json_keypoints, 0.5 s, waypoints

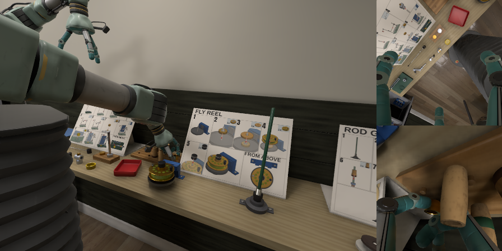R 651 3 24, 42 -25 -87, 63 77 8, 27, tips 0 -23 135, -18 -10 95, -18 9 150. L 373 258 457, 0 0 -100, 0 -100 0, 142, tips 0 82 147, 71 -41 147, -71 -41 147. Base. Camera 102 -532 378, 75 62 -24, 65 -76 5
{"right": {"points": [601.1, 33.7, 129.1, 636.3, -14.6, 22.4, 665.7, 21.5, 26.0], "thumb": [0.0, -22.7, 135.2], "index": [-18.1, -10.4, 94.8], "middle": [-18.3, 8.8, 149.8]}, "left": {"points": [372.9, 258.1, 577.1, 372.8, 176.7, 457.4, 372.5, 338.8, 456.9], "thumb": [0.0, 82.0, 146.6], "index": [71.1, -41.0, 146.5], "middle": [-71.1, -41.0, 146.5]}, "base": [0.0, 0.0, 0.000]}

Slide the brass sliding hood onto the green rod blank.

{"right": {"points": [600.6, 33.5, 175.9, 637.6, -12.4, 69.3, 663.1, 19.1, 72.4], "thumb": [0.0, -14.8, 132.3], "index": [-18.1, -9.9, 94.9], "middle": [-16.3, 9.7, 149.6]}, "left": {"points": [373.0, 258.0, 577.1, 372.8, 176.6, 457.3, 372.6, 338.7, 456.9]}, "base": [-0.2, 0.1, 0.000]}
